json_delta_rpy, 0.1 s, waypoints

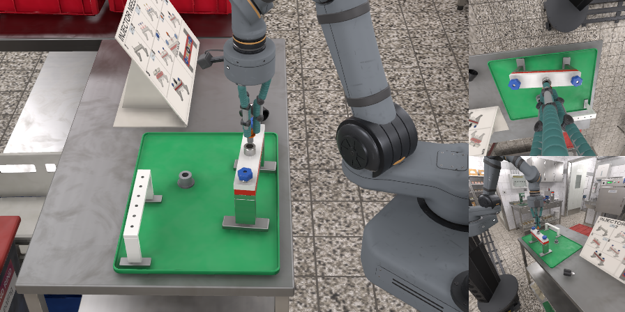R 524 21 197, 1 0 -100, -97 24 -1, 11. Camera -259 906 1090, 53 -56 -63, -74 -67 -3

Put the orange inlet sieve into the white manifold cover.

{"arm": {"position": {"x": -1.3, "y": 1.4, "z": -14.0}, "rotation": {"roll": 0.0, "pitch": 0.0, "yaw": -0.1}, "grip": 0.05}}
